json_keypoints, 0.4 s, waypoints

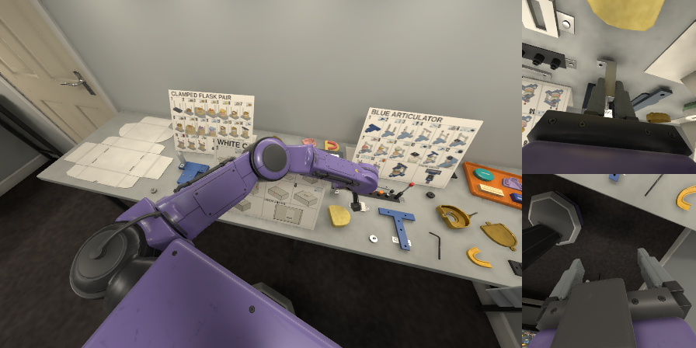R 401 -400 254, 0 1 -100, 71 -71 0, 94. L 634 -38 66, 44 19 -88, -41 91 0, 17. Base. Head 29 52. Camera 116 36 674, 54 30 -79, 49 -87 0
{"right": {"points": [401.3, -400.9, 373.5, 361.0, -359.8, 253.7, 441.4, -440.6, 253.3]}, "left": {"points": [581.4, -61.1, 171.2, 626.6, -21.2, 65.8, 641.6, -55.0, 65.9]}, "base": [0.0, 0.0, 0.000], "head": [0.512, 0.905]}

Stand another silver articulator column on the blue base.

{"right": {"points": [400.9, -400.5, 373.8, 360.6, -359.5, 254.1, 441.0, -440.3, 253.6]}, "left": {"points": [604.3, -30.9, 332.6, 657.8, -7.0, 227.3, 662.6, -26.4, 227.3]}}
